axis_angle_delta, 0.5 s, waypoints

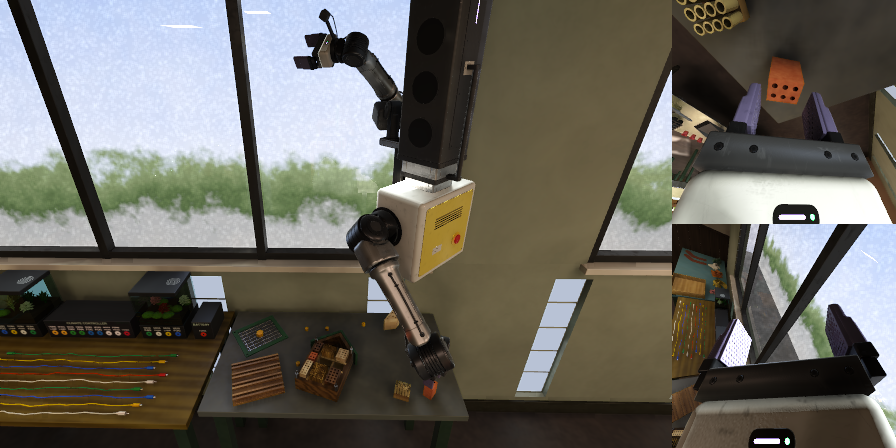R 400 175 1212, 90 44 -1, 36 -72 59, 94. L -145 36 93, 0 0 -100, 14 -99 0, 53. Base. Camera -566 891 1189, 67 -59 -44, -66 -75 0

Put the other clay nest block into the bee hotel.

right position: 0.0 0.0 0.0
left position: 0.0 -0.1 -3.2; rotation: -0.66 0.72 0.23 0.2
base: 0.0 0.0 0.0
